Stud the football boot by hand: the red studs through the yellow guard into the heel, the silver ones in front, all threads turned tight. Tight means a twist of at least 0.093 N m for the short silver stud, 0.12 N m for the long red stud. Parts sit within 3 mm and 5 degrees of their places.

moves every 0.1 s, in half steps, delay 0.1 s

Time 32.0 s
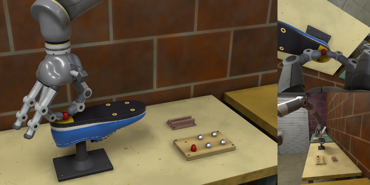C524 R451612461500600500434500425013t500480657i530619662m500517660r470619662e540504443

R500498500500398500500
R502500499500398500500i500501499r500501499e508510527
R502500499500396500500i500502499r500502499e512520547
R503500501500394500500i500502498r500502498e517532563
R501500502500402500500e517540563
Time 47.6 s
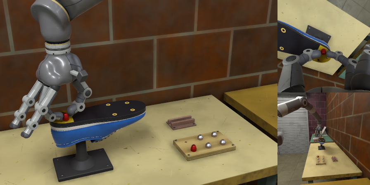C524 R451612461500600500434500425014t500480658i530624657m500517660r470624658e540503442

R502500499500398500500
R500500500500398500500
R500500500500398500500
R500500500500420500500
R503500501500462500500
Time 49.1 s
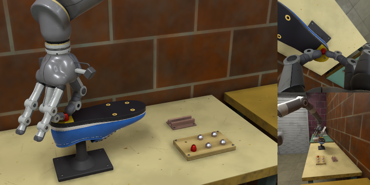C524 R451612461500600500441500420010t500482658i530621660m500515660r470621660e540504444

R500500500500602500500t500519488i500492506m500471479r500492506
R500500500500602500500i500492506r500492506
R499500498500602500500i500492505r500492505
R499500498500602500500i500492505r500492505
R499502498501604502500i500492505r500492505
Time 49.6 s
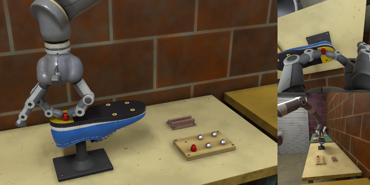C524 R451612461501600500400501505010t500482658i530609669m500515661r470609669e538503438

R499502498501606502500i500492504r500492505
R499502498500608500500i500494503r500492504
R499502498500608500500
R499502498500608500500i500495502r500495502
R499502498500608500500r500496502
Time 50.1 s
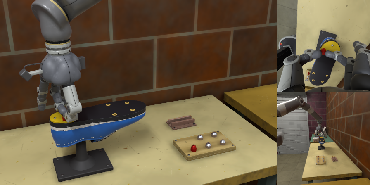C524 R451612461500600500453501588010t500482658i530600674m500515661r470598675e536503431

R497502499502584499500
R497502499502538499500
hold
hold
R500500500500500500500
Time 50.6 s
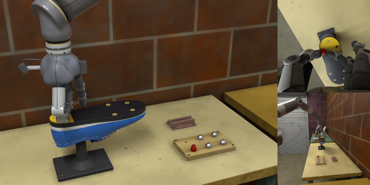C524 R451612461500600500501500600010t500482658i530596676m500515661r470594677e534503426

hold
hold
hold
R498502501500490500500t500516490m500474483
R497502499501476502500t500507496m500488494
R497502499501444502500t500499500m500501500
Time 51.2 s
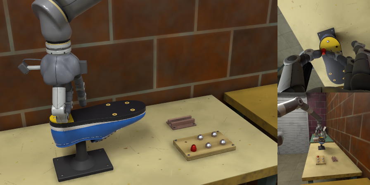C524 R451612461500600499498501600010t500482658i530596676m500515661r470594677e535503427

R497502499500410500500t500498500m500502500
R497502499500396500500t500497500m500503500
R498500501500394500500
R501498502500394500500
R501500502500396500500i500512494r500513494
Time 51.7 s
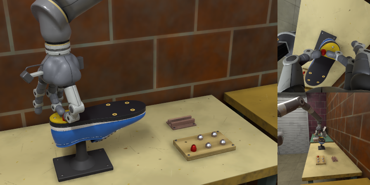C524 R451613461500600500427500569014t500480658i530596676m500518661r470594677e536503432

R500500500500396500500t500501500i500517491r500517491
R499500498500396500500i500517490m500500499r500517490
R502500499500396500500i500516489r500513491
R503500501500396500500i500513490r500512491
R500500500500396500500r500510492
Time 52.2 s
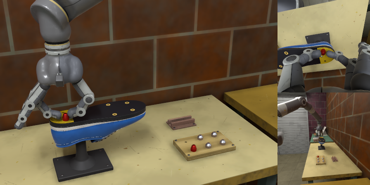C524 R451613461500600500403500475014t500480658i530614665m500518660r470613666e539503439

R500500500500396500500r500507494
R502500499500396500500i500502498
R502500499500396500500
R500500500500398500500i500501499r500501499
R500500500500400500500r500501499
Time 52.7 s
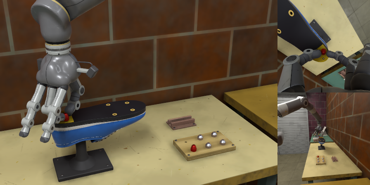C524 R451613461500600500460500408014t500480658i530623658m500518660r470623658e541504445

R501500502500400500500
R503500501500402500500
R503500501500402500500
R502500499500402500500i500501499e511520539
R500500500500432500500e512524541
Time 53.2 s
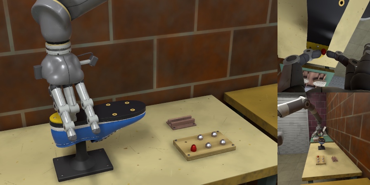C524 R451612461500600500561500420014t500480658i530624657m500518660r470624657e542506451

R499500503500472500500
hold
hold
hold
hold
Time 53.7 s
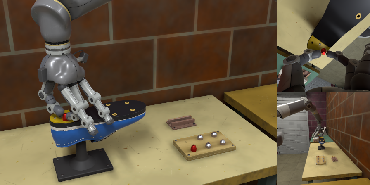C524 R451613460500600500582500443014t500480658i530625657m500518660r470624657e544509456

hold
R502500499
hold
R501500502
hold
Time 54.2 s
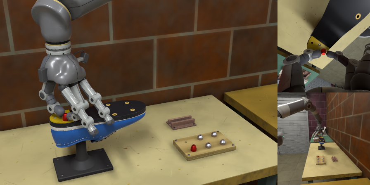C524 R451613461500600500582500443014t500480658i530625657m500518660r470624657e544509456

hold
R500500500500508500500t500505500m500495500
R502500499500522500500
R502500499500550500500t500505500m500495500
R502500499500576500500t500502498i500499501m500496498
R500502500500588500500t500509494i500494505m500485491r500495505
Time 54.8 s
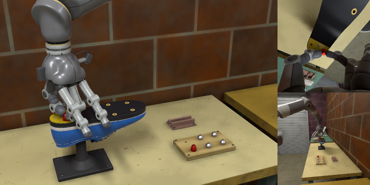C524 R451613461500600500574500433010t500483659i530625657m500515661r470624657e544508455

R500502500500592500500t500516489i500493506m500475483r500493506
R500502500500592500500t500518488i500492506m500472480r500493506
R500502500500584500500t500519488i500492506m500471480r500492506
R500502500500552500500i500492506r500492506
Ri500492505r500492506
